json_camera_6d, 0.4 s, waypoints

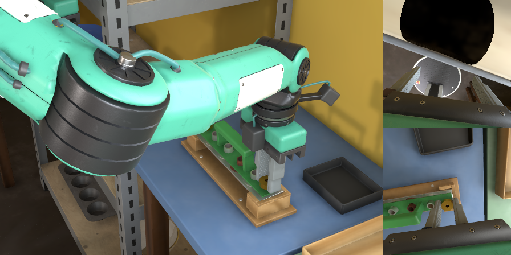R 124 83 971, 1 83 55, 47 49 -74, 24. L -254 -145 1152, -1 84 55, 62 43 -65, 110. Base. Camera 666, 0 -84 -55
{"right": {"position": [0.124, 0.083, 0.971], "rotation": [0.884, -0.265, 0.386, 0.468, 0.487, -0.737], "gripper": 0.024}, "left": {"position": [-0.254, -0.145, 1.152], "rotation": [0.782, -0.337, 0.524, 0.623, 0.431, -0.653], "gripper": 0.110}, "base": [0.000, 0.000, 0.000]}

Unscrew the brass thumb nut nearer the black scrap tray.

{"right": {"position": [0.123, 0.087, 0.970], "rotation": [0.888, -0.256, 0.383, 0.460, 0.483, -0.745], "gripper": 0.034}, "left": {"position": [-0.255, -0.145, 1.151], "rotation": [0.782, -0.338, 0.523, 0.623, 0.430, -0.654], "gripper": 0.110}, "base": [0.000, 0.000, 0.000]}
